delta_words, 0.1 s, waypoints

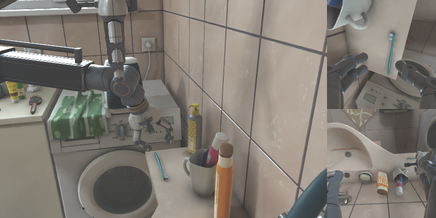R -96 130 563, 0 100 0, -18 0 98, 126, tips 0 -75 146, 12 74 147, -12 74 147. L -28 432 786, 32 91 27, -91 37 -19, 46, tips 0 32 145, 12 -30 146, -12 -31 146. Camera 567, -1 38 93, 100 3 0

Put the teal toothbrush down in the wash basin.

done
